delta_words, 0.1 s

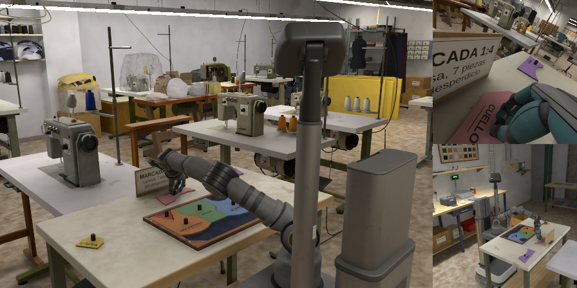R -173 566 1467, -29 93 22, 61 0 80, 8, tips 13 28 105, 18 49 103, 3 48 102. Base. Camera 1428, 0 25 97, 100 1 0

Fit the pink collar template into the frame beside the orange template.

R up 14 tipnear 1 tipright 1 close 8t501507498i500496499m501496498 B500500500
